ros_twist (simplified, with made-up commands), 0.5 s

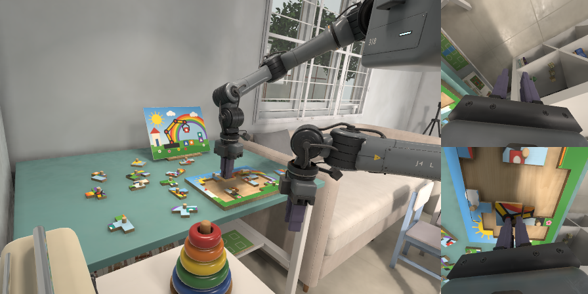R 459 -165 64, 0 0 -100, -81 58 0, 11. L 291 135 72, 0 0 -100, 0 100 0, 28. Base. Camera 482 690 408, 1 -96 -27, -100 -3 8

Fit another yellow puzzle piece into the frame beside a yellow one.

right_twist: {linear: {x: 0.008, y: 0.025, z: -0.032}, angular: {x: 0.00, y: 0.00, z: -0.01}}
right_gripper: {position: 0.000}
left_twist: {linear: {x: 0.000, y: 0.000, z: 0.000}, angular: {x: 0.00, y: 0.00, z: 0.00}}
left_gripper: {position: 0.028}
cmd_vel: {linear: {x: 0.000, y: 0.000}, angular: {z: 0.000}}
